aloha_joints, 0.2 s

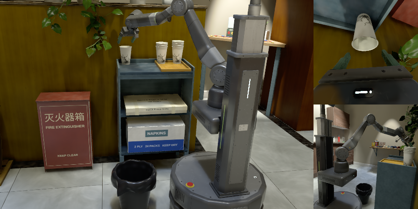R joints -45 45 53 -22 47 35, 675 454 929, 60 23 -77, -35 94 0, 96. Torso joints 261. Base. Camera -1381 715 1229, 91 -22 -35, -22 -97 3
[-0.793, 0.792, 0.922, -0.378, 0.816, 0.606, 0.88, 0.261, 0.000, 0.000, 0.000]

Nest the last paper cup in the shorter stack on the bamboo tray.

[-0.793, 0.805, 0.975, -0.403, 0.753, 0.645, 0.88, 0.261, 0.000, 0.000, 0.000]
